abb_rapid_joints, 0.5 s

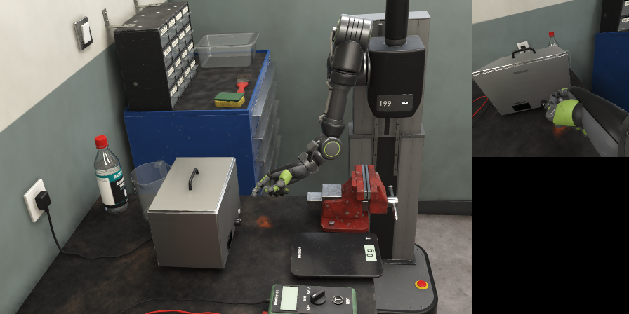R joints 138 -7 -11 124 71 39 57, 461 -348 892, 74 -25 -62, -40 -91 -10, 0, tips 34 71 87, 30 104 107, 6 47 62, -12 43 57, -27 42 53. Torso joints 749. Camera 1613 -182 1668, -86 -19 -48, -16 98 -9
MoveAbsJ [137.8,-6.7,-10.5,123.7,71.5,39.1,57.2], vmax, fine, tool0;
g_MoveTo 0.0;
Set_thumb [33.6,70.7,87.0];
Set_index [30.0,104.0,107.4];
Set_middle [5.8,46.9,62.0];
Set_ring [-11.8,43.5,57.4];
Set_little [-26.7,42.3,53.5];
Set_torso [749.3];

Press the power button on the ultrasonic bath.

MoveAbsJ [132.7,1.8,-9.7,113.1,96.3,38.8,25.5], vmax, fine, tool0;
Set_thumb [34.0,70.8,87.7];
Set_middle [5.8,46.5,61.9];
Set_ring [-11.8,43.2,57.9];
Set_little [-26.7,42.3,53.4];
